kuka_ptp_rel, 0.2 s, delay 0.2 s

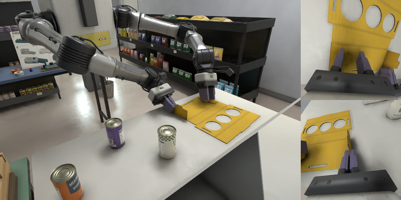R joints 82 3 -119 92 -160 83 119, 570 45 27, 86 -7 -50, -8 -100 0, 2. L joints 69 41 -83 86 -108 55 44, 635 203 31, 35 -28 -89, -8 -96 27, 36. Torso joints 284. Base. Camera 999 -463 411, -66 60 -46, 69 72 -6

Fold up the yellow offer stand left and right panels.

R: PTP_REL {A1 -0.02, A2 -0.05, A3 0.02, A4 -0.06, A5 0.01, A6 -0.01, A7 0.00}
R: GRIP(0.0)
L: PTP_REL {A1 0.45, A2 1.59, A3 -0.05, A4 3.43, A5 -4.82, A6 -0.55, A7 3.98}
L: GRIP(35.7)
